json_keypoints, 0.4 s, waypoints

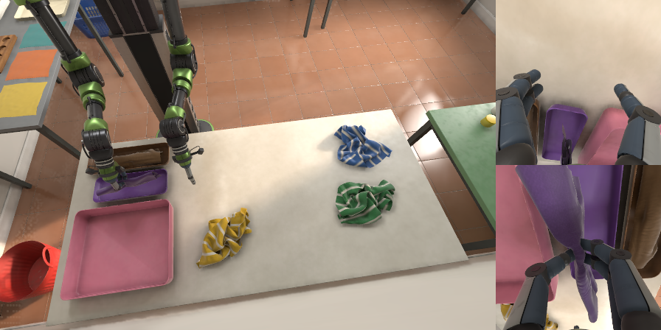R 586 -118 133, 1 -7 -100, -100 0 -1, 0, tips 0 -5 143, 12 7 145, -12 7 145. L 555 168 106, 0 1 -100, 99 15 0, 110, tips 0 64 146, 12 -63 147, -12 -62 147. Base. Camera 1040 369 1057, -44 5 -90, 15 99 -1
{"right": {"points": [585.2, -110.0, 252.2, 595.9, -118.4, 132.6, 575.9, -118.4, 132.5], "thumb": [0.0, -5.4, 142.6], "index": [11.5, 7.2, 145.1], "middle": [-11.5, 7.0, 144.9]}, "left": {"points": [555.3, 167.3, 226.3, 619.4, 177.3, 106.3, 491.0, 158.5, 106.3], "thumb": [0.0, 64.4, 145.7], "index": [11.5, -63.0, 147.1], "middle": [-11.5, -61.9, 147.1]}, "base": [0.0, 0.0, 0.000]}

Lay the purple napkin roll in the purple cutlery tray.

{"right": {"points": [584.9, -109.8, 252.8, 595.7, -118.3, 133.1, 575.7, -118.3, 133.0], "thumb": [0.0, 4.5, 137.5], "index": [11.5, -2.6, 140.9], "middle": [-11.5, -1.2, 141.3]}, "left": {"points": [555.0, 167.4, 226.5, 619.2, 177.5, 106.5, 490.6, 158.6, 106.5], "thumb": [0.0, 63.5, 145.7], "index": [11.5, -63.2, 147.0], "middle": [-11.5, -62.3, 147.0]}, "base": [0.0, -13.1, 0.001]}
